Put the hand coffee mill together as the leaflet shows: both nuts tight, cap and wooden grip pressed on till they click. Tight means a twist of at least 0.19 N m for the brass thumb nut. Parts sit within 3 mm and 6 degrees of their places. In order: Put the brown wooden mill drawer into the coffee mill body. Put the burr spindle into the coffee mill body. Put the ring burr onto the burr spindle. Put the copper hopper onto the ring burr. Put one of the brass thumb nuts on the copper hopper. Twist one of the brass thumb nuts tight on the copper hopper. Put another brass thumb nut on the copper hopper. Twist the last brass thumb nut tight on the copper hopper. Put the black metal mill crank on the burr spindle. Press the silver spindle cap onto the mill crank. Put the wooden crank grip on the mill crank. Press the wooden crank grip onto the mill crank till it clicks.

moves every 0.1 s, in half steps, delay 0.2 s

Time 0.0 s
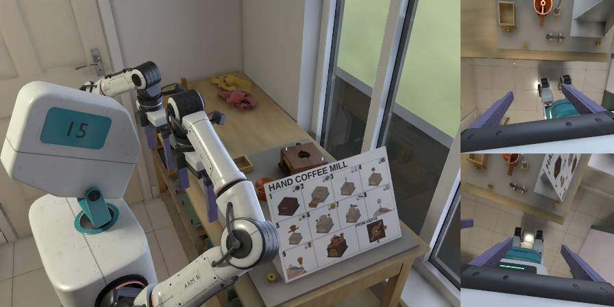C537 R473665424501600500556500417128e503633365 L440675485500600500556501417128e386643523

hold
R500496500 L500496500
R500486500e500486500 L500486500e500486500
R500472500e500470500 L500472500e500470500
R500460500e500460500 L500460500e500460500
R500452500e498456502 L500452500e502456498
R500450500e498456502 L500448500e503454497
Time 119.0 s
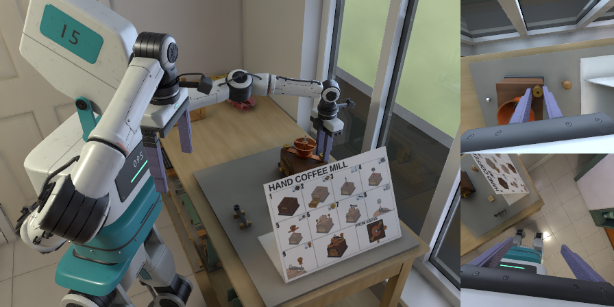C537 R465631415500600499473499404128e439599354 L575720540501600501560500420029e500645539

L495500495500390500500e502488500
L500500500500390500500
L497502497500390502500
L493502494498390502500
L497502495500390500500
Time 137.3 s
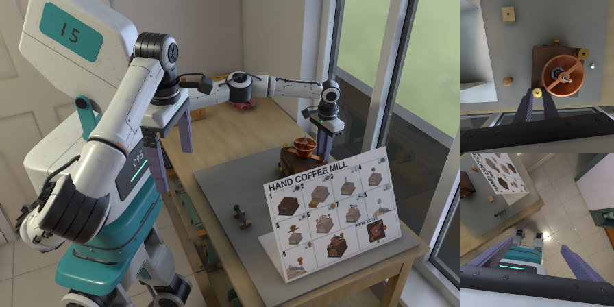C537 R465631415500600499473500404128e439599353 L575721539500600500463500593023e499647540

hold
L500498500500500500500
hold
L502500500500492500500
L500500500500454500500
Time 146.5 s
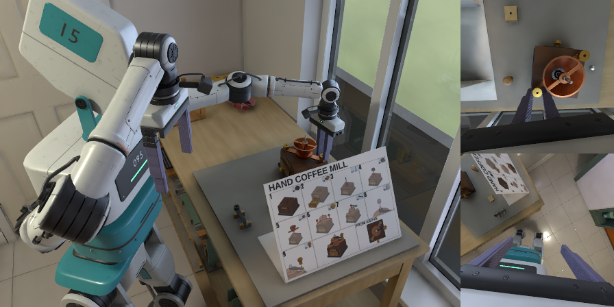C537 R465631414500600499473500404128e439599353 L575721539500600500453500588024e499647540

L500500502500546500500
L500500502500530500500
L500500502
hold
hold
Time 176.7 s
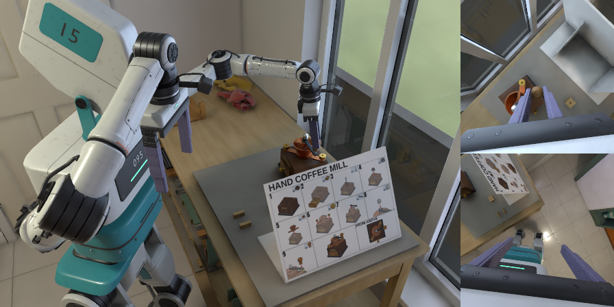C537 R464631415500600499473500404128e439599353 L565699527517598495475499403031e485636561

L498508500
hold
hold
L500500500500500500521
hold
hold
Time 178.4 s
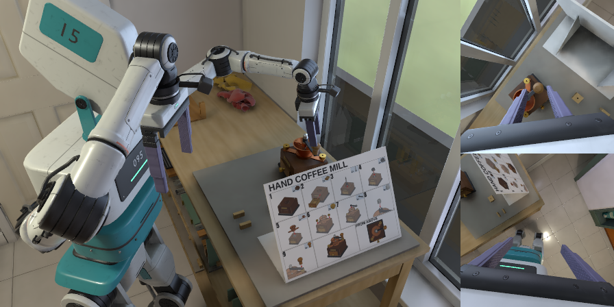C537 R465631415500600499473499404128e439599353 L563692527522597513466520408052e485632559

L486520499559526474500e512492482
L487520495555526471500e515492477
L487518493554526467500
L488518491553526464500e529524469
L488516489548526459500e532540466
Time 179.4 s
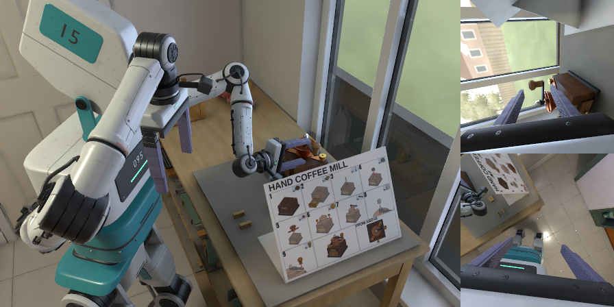C537 R464631415500600499473500404128e439599354 L555701522583512555490599493070e498645543

L509502504506506489500e500512498
Le500502500
L502500498
hold
hold
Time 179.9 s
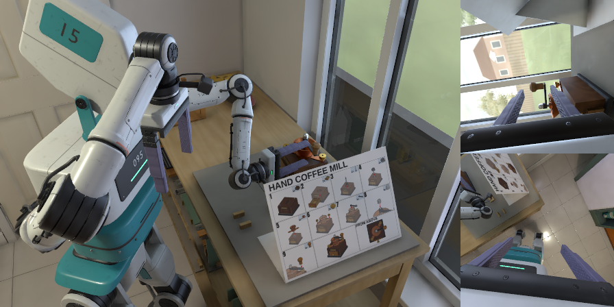C537 R464631415500600499473500404128e439599353 L557702522587500550500600500070e499650542

hold
L514500509e493506515
Re500504502 L529500518e486512528
L534498522e483514531
L535498520e486510526
L531500519e487512522
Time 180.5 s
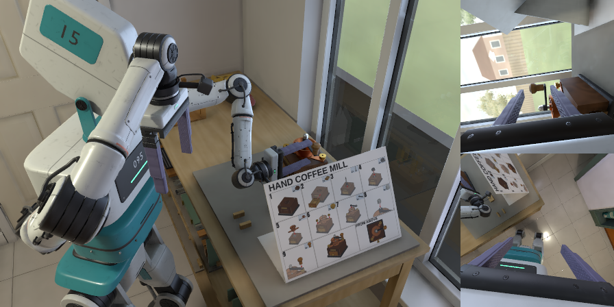C537 R464631414500600499473500404128e439599354 L560702524586500550500600500070e497651545

L527498516500500500472e484516525
L516500510e488516518
L505500503e494508509
hold
hold
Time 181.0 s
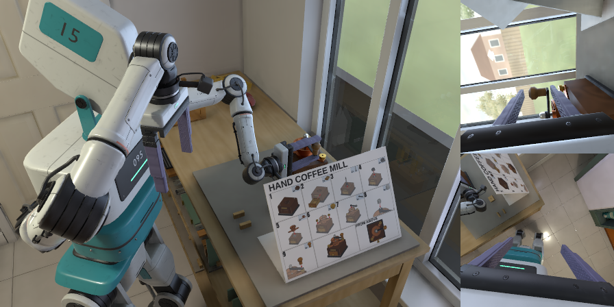C537 R464631415500600499473500404128e439599353 L568702529586500551500600500062e493655551

L500498500
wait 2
L500498500502500498521
hold
L500500500
hold
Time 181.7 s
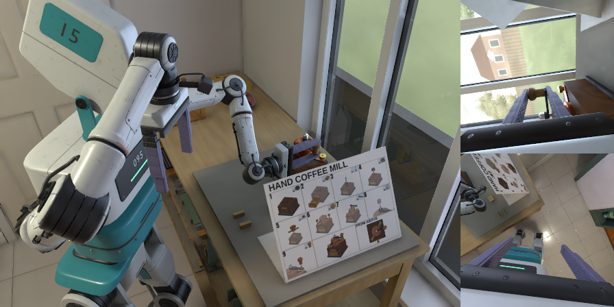C537 R465631415500600499473500404128e439599353 L568702529586500551500600500047e493655551

hold
hold
hold
hold
L478500487e497510503
L460500477e494520507
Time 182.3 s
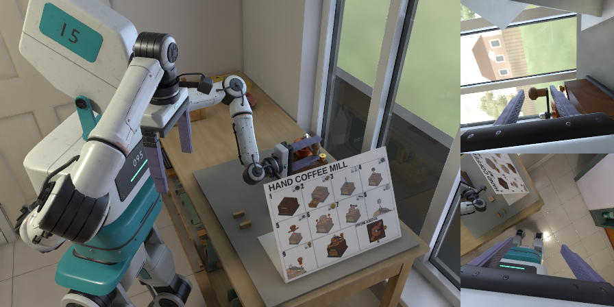C537 R464631415500600499473500404128e439599353 L568702529586499551500600501068e493655551

L459498479e495520505
L469498483500500500500e495518505
L473498484e496520501
L473498482e490530508
L474500478500502500500e479552514
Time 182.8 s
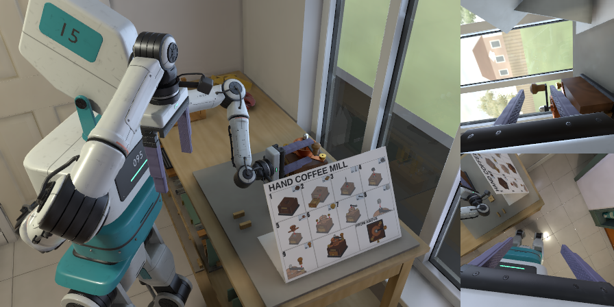C537 R464631415500600499473500404128e439599353 L559701524586500550500600500068e492661552

L473498482e458580526
L465486482e444598523
L456476478e440600512
L451472473501500496515e441594498
L444468468e441594481
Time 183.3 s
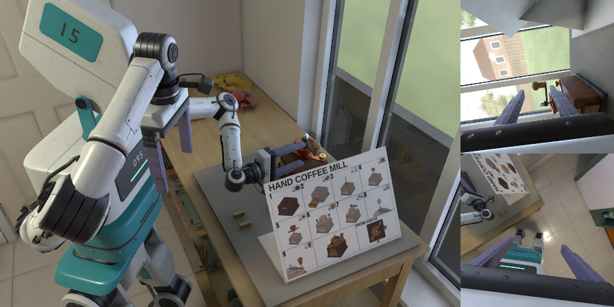C537 R465631415500600499473500404128e439599353 L550700518587501550499600500068e481682556

L437460462502500498500e440596467
L444462468e451580463
L458472477e466554466
L477484485e482530478
L491494492
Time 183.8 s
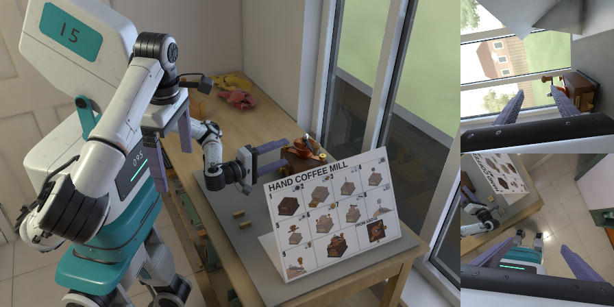C537 R464631414500600499473500404128e439599353 L536691510586501550499600500083e468701551

hold
hold
hold
hold
hold
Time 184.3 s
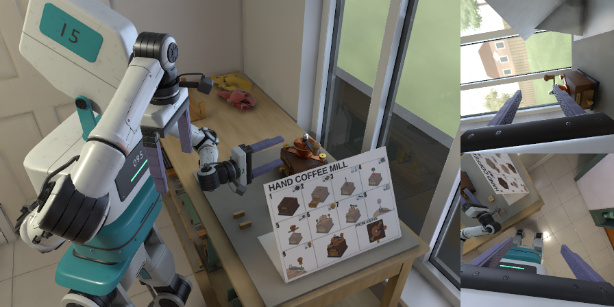C537 R464631415500600499473500404128e439599353 L533689508586500550500600500083e466705548

hold
hold
hold
hold
hold
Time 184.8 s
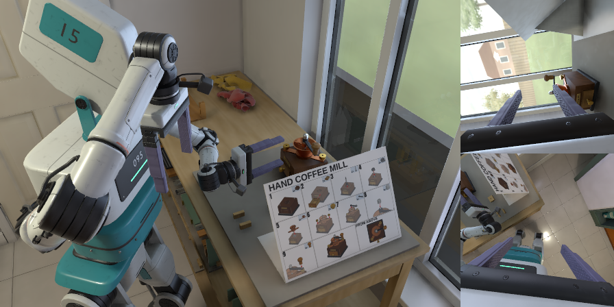C537 R464631415500600499473500404128e439599353 L533689508586500550500600500083e466705548

hold
hold
hold
hold
hold
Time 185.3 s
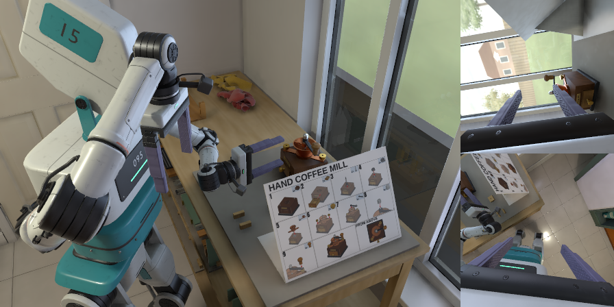C537 R464631415500600499473500404128e439599353 L533689508586500550500600500083e466705548

done
